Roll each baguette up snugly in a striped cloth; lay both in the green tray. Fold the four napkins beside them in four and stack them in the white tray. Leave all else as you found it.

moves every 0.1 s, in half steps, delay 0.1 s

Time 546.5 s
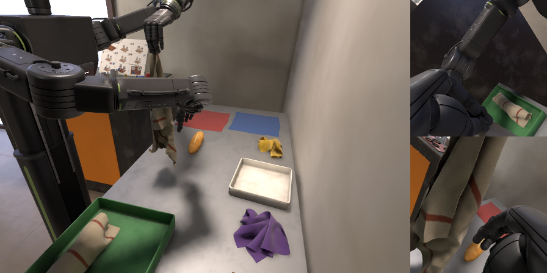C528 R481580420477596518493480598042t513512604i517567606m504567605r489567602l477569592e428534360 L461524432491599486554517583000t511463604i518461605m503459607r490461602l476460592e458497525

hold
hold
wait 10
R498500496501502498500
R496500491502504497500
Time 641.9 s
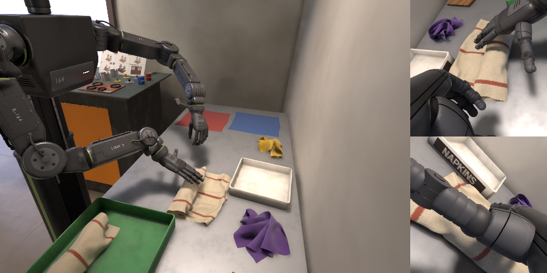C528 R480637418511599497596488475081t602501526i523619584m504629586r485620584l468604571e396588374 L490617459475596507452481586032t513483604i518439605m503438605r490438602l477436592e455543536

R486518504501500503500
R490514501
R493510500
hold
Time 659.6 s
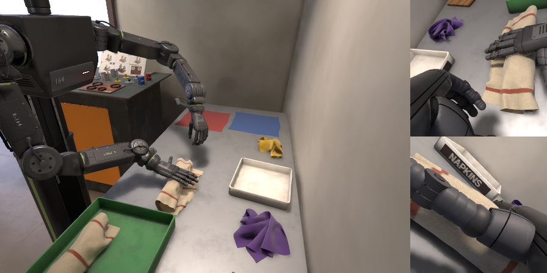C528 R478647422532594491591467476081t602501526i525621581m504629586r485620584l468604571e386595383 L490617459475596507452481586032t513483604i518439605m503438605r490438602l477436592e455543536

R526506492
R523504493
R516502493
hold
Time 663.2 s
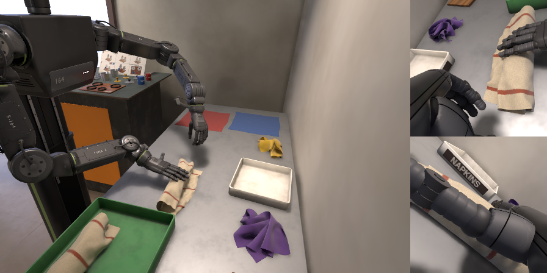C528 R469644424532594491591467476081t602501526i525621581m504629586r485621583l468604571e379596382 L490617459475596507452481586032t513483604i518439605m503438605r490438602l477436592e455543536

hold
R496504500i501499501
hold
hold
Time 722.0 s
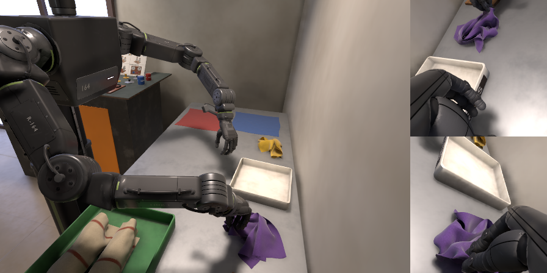C528 R522628363502600501575498566000t514531607i518542605m505541606r489539602l477540592e432576345 L518617442475596507452481586032t513483604i518439605m503438605r490438602l477436592e483543519

R483482506500504500500
R488490505
hold
hold
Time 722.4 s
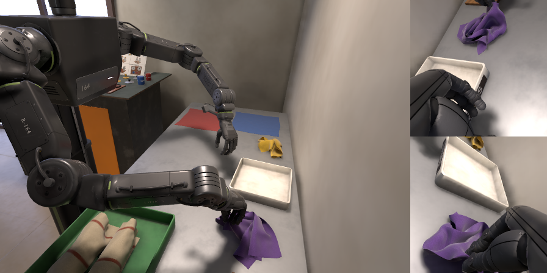C528 R519625364502600501576498565000t514531606i518542606m505541606r489539602l477540592e428577342 L518617442475596507452481586032t513483604i518439605m503438605r490438602l477436592e483543519

hold
hold
hold
hold
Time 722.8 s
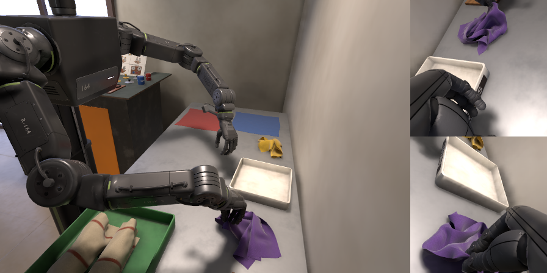C528 R519625364502600501576498565000t514531606i518542606m505541606r489539602l477540592e428578342 L518617442475596507452481586032t513483604i518439605m503438605r490438602l477436592e483543519

R495492501500502500500
R489484503
R482474508501506498500
R474464513501508498500
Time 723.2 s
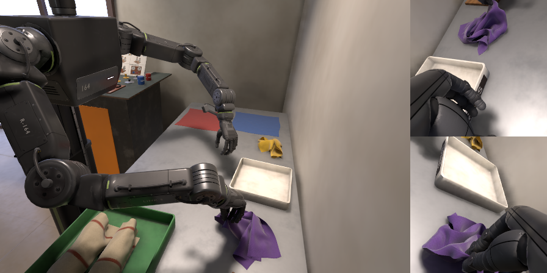C528 R518623364502600501577498564000t514531606i518542606m505541606r489539602l477540592e427578342 L518617442475596507452481586032t513483604i518439605m503438605r490438602l477436592e483543519

R465448516500510500500
R460436521500512500500
R454428524502514501500
R453424525502516501500
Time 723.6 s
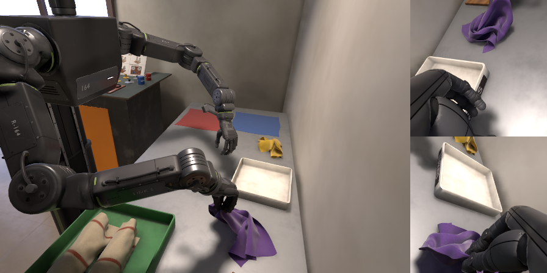C528 R513615367502600501581498559000t514531607i518542606m505541606r489539602l477539592e422578339 L518617442475596507452481586032t513483604i518439605m503438605r490438602l477436592e483543519

R450422526500516500500e476488470
R450422526500516500500e480472458
R446428529500516500500e484460449
R443434529502516501500e485452447
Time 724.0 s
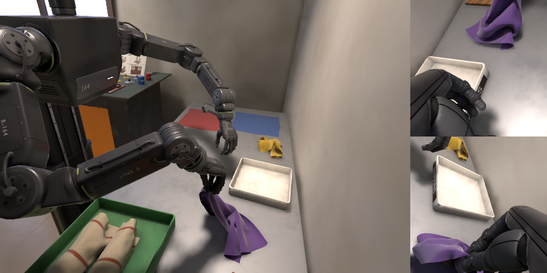C528 R505602371503600500586497551000t514531607i518542606m505541606r489539602l477539592e417577333 L518617442475596507452481586032t513483604i518439605m503438605r490438602l477436592e483543519

R437448532502516501500e482452448
R431462534502516501500e481456454
R425480537502518501500e477468463
R421494539502520501500i497483492e475476471
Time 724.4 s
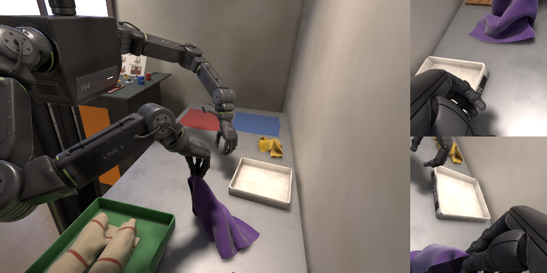C528 R495594377503600500590497543000t514531607i518542606m505541606r489539602l477539592e414569325 L518617442475596507452481586032t513483604i518439605m503438605r490438602l477436592e483543519

R418506540502520501500e471492485
R418516540502518501500e471496490
R422528538501516503500e472500493
R426538535501514503500e470510499
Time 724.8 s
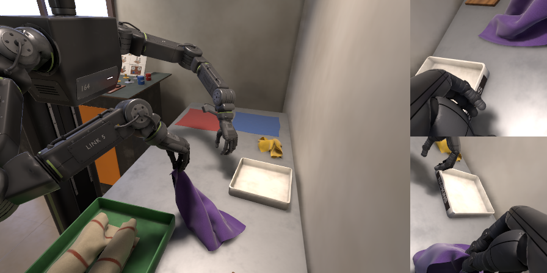C528 R481595383503600500595497532000t514531606i519542606m505541606r489539602l477539592e409567321 L518617442475596507452481586032t513483604i518439605m503438605r490438602l477436592e483543519

R428548532500514500500e464520506
R432556529500514500500
R434560529500512500500
R438560526502510501500
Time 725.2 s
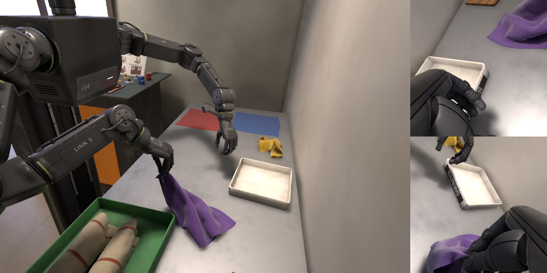C528 R470603388503600500597497524000t514532606i518542605m505541606r489539602l477539592e403569321 L518617442475596507452481586032t513483604i518439605m503438605r490438602l477436592e483543519

R445554523500508500500
R455546517499508502500
R467534513
R476522509500504500500
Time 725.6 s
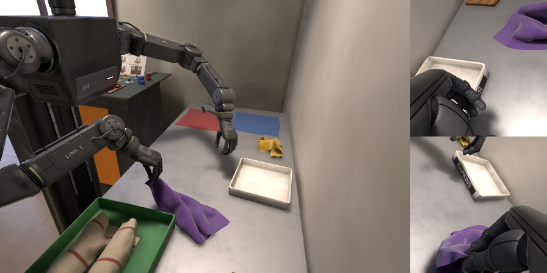C528 R461612392502600500598498519000t514532606i518542605m505541606r489539602l477539592e395574324 L518617442475596507452481586032t513483604i518439605m503438605r490438602l477436592e483543519

R485512505
hold
hold
hold
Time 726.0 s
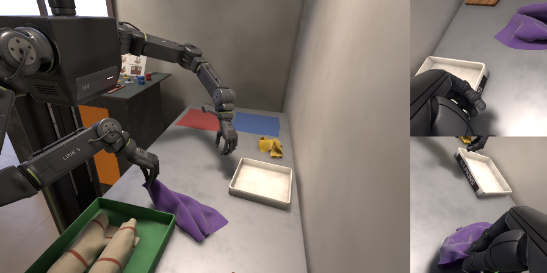C528 R459615393502600501598498518000t514532606i518542605m505541606r489539602l477539592e393575325 L518617442475596507452481586032t513483604i518439605m503438605r490438602l477436592e483543519

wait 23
L494500499498502499500t500502500i500498500m500499500r500498500l500498500
L489502496497506498500t500506500i500494500m500495500r500494500l500494500
L480504491496510495500m500495500
L471506485494514494500
L463510480492520490500
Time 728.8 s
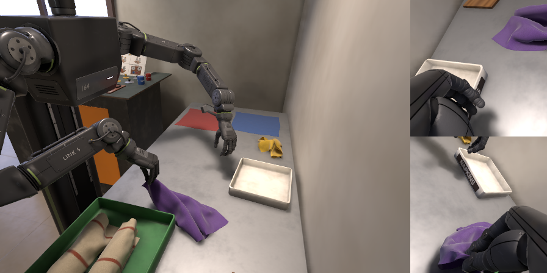C528 R459615393502600500598498518000t514532606i518542605m505541606r489539602l477539592e393575325 L517617441476597506454483587041t512487604i518434605m503434605r490433602l477431592e483543519

L454514475488524488500
L446516473487528487500
L443516471484530488500
L441518470484532488500
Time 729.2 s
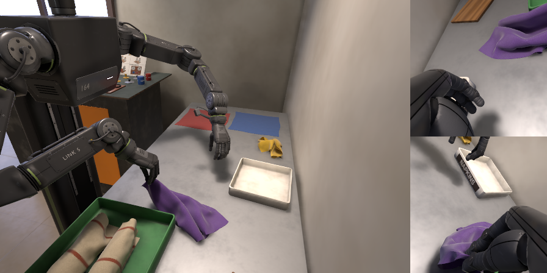C528 R459615393502600500598498518000t514532606i518542605m505541606r489539602l477539592e393575325 L510620437482598503465490593043t512489604i518433605m503433605r490432602l477430592e482546520

L439518469485532486500
L438518468485532486500
L439518469483532485500
L441518470485532486500
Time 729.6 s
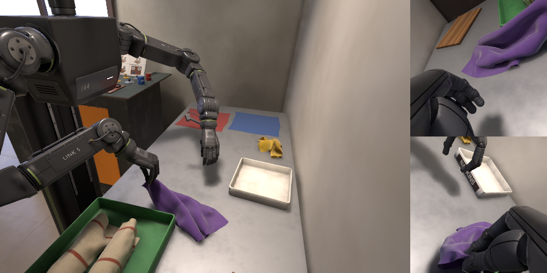C528 R459615393502600500598498518000t514532606i518542605m505541606r489539602l477539592e393575325 L501623432490599497482501598043t512489604i518433605m503433605r490432602l477430592e480549520

L447516471485530486500
L452514474487526490500
L461512479489522491500
L470508484492516493500
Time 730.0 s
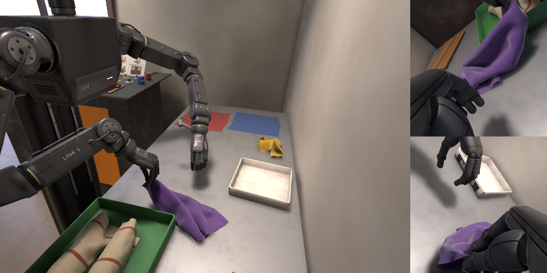C528 R459615393502600500598498518000t514532606i518542605m505541606r489539602l477539592e393575325 L492626427497599490500510599043t512489604i518433605m503433605r490432602l477430592e479553519

L478506490494510494500
L487502495497506498500
hold
hold
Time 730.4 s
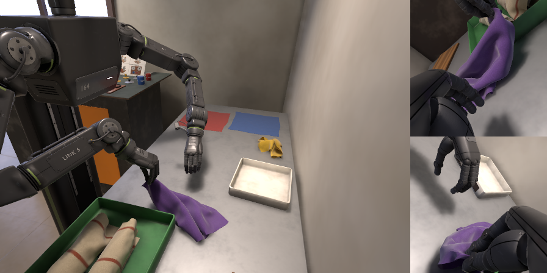C528 R459615393502600501598498518000t514532606i518542605m505541606r489539602l477539592e393575325 L489627424499599486508514599043t512489604i518433605m503433605r490432602l477430592e479554518

hold
hold
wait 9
R502496501
R507490500
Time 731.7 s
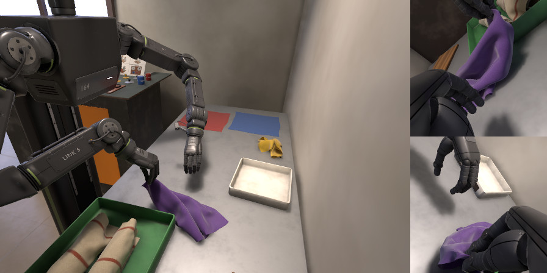C528 R459615393502600500598498518000t514532606i518542605m505541606r489539602l477539592e393575325 L488627424499599486509514599043t512489604i518433605m503433605r490432602l477430592e479554518

R515480497500500496500
R523472497
R531462495502500492500
R540452496501500491500
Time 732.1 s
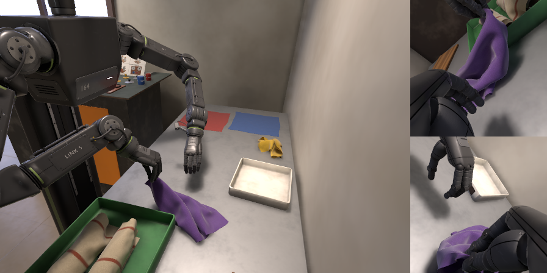C528 R462611392504600501598496518000t514532606i518542605m505541606r489539602l477539592e395575325 L488627424499599486509514599043t512489604i518433605m503433605r490432602l477430592e479554518

R545444494502500489500
R550440494502500489500
R551440493502500489500
R552438494502502489500
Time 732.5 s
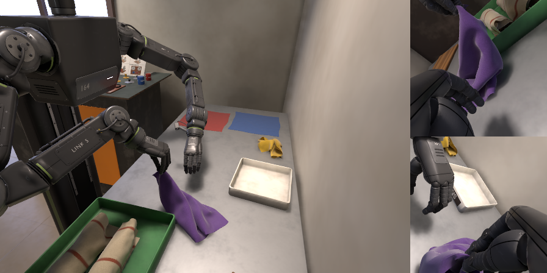C528 R470602391509600502598490518000t514532606i518542605m505541606r489539602l477539592e400574325 L488627424499599486509514599043t512489604i518433605m503433605r490432602l477430592e479554518

R552438494503502488500
R552438494503500488500
R551438493503500488500
R551436493501500487500e543482498
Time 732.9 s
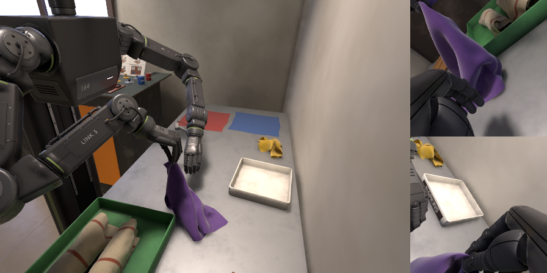C528 R480592390516599503597484517000t514532606i518542605m505541606r489539602l477539592e407573325 L488627424499599486509514599043t512489604i518433605m503433605r490432602l477430592e479554518

R550436494502500485500e542480499
R549434496502500485500e544472493
R546434497503500483500e542462488
R544434496504500481500
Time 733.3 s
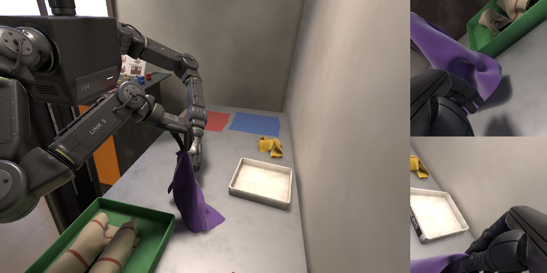C528 R489582389523597504596476517000t514532606i518542605m505541606r489539602l477539592e414569325 L488627424499599486509514599043t512489604i518433605m503433605r490432602l477430592e479554518

R544432496504500481500
R543432498504500481500
R540434498504500481500
R538438499504500481500
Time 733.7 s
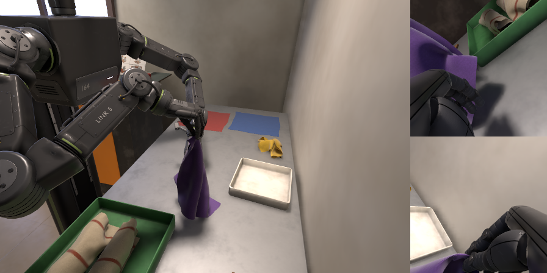C528 R497570389533594506593466516000t514532606i518542605m505540606r489539602l477539592e420565324 L488627424499599486509514599043t512489604i518433605m503433605r490432602l477430592e479554518

R533446499503500483500
R529456498501500487500
R520468498502500489500
R512476500
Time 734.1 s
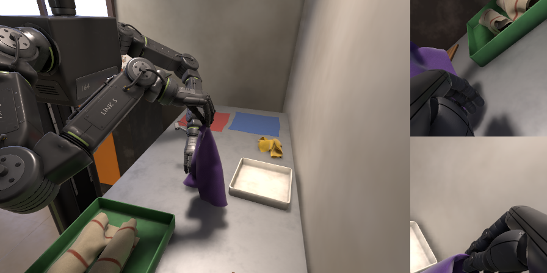C528 R503562389541591507590458516000t514532606i518542605m505540606r489539602l477539592e424563325 L488627424499599486509514599043t512489604i518433605m503433605r490432602l477430592e479554518

R505486499500500496500
hold
hold
hold
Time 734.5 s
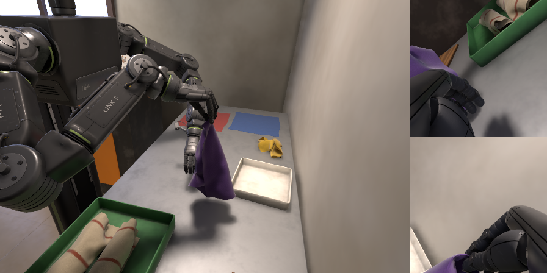C528 R504560388543590508589456516000t514532606i518542605m505540606r489539602l477539592e425562325 L488627424499599486509514599043t512489604i518433605m503433605r490432602l477430592e479554518

hold
hold
hold
hold
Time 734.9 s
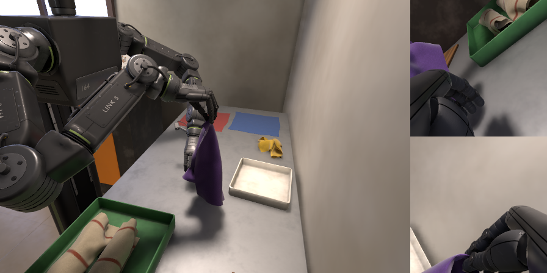C528 R504560388543590507588456516000t514532606i518542605m505540606r489539602l477539592e425562325 L488627424499599486509514599043t512489604i518433605m503433605r490432602l477430592e479554518

hold
hold
hold
hold
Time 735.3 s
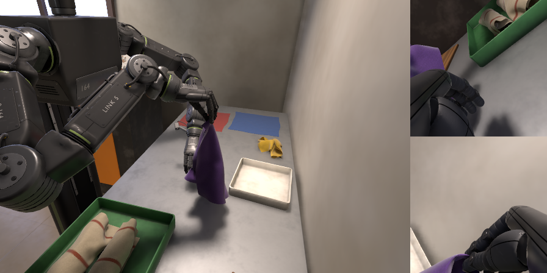C528 R504560388543590507588456516000t514532606i518542605m505540606r489539602l477539592e425562325 L488627424499599486509514599043t512489604i518433605m503433605r490432602l477430592e479554518

hold
hold
hold
hold
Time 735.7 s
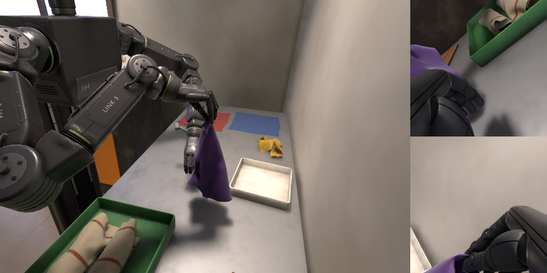C528 R504560388543590507588456516000t514532606i518542605m505540606r489539602l477539592e425562325 L488627424499599486509514599043t512489604i518433605m503433605r490432602l477430592e479554518

hold
hold
hold
hold
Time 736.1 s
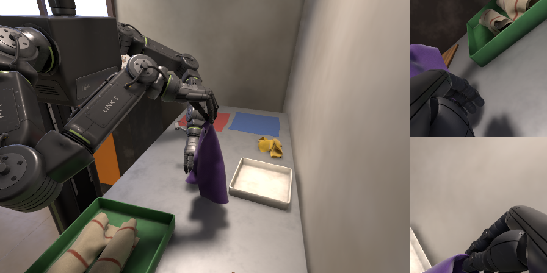C528 R504560388543590507588456516000t514532606i518542605m505540606r489539602l477539592e425562325 L488627424499599486509514599043t512489604i518433605m503433605r490432602l477430592e479554518

hold
hold
hold
hold
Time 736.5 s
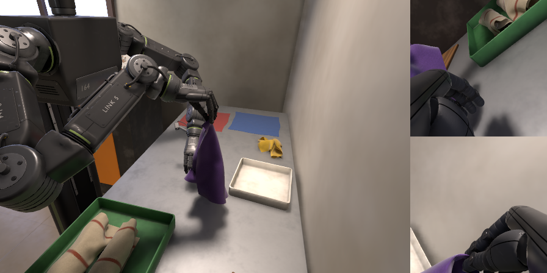C528 R504560388543590507588456516000t514532606i518542605m505540606r489539602l477539592e425562325 L488627424499599486509514599043t512489604i518433605m503433605r490432602l477430592e479554518

hold
hold
hold
hold
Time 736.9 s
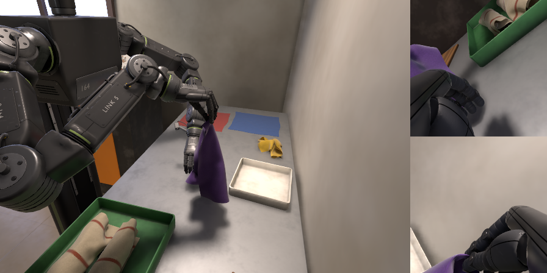C528 R504560388543590507588456516000t514532606i518542605m505540606r489539602l477539592e425562325 L488627424499599486509514599043t512489604i518433605m503433605r490432602l477430592e479554518

hold
hold
hold
hold
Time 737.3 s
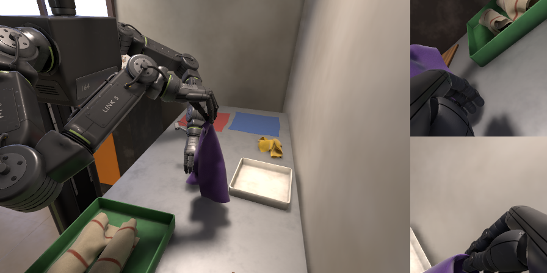C528 R504560388543590507588456516000t514532606i518542605m505540606r489539602l477539592e425562325 L488627424499599486509514599043t512489604i518433605m503433605r490432602l477430592e479554518

hold
hold
hold
hold
